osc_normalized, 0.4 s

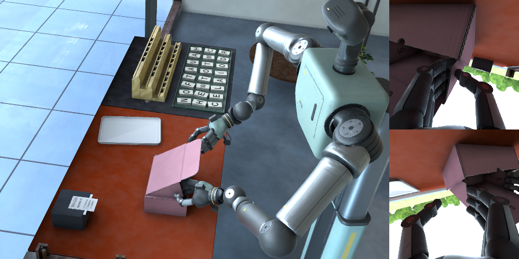R 441 -276 130, 83 29 -47, -22 95 20, 49, tips 0 -34 145, 23 33 147, 0 33 147, -23 33 147. L 523 -19 108, 74 -52 -42, 48 85 -22, 0, tips 0 8 144, 23 -7 147, 0 -7 147, -23 -8 147. Base. Camera 688 1214 1344, -13 -79 -60, -99 10 8

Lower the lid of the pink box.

[0.179, -0.039, 0.115, 0.078, 0.487, 0.136, 0.05, 0.000, 0.000, 0.000, 0.000, 0.006, 0.000, 0.000, 0.006, 0.000, 0.000, 0.006, 0.000, 0.000, -0.001, 0.000, 0.000, 0.000, 0.000, 1.00, 0.000, 0.000, 0.000, 0.000, 0.000, 0.000, 0.000, 0.000, 0.000, 0.000, 0.007, -0.003, 0.000, 0.000, 0.000]
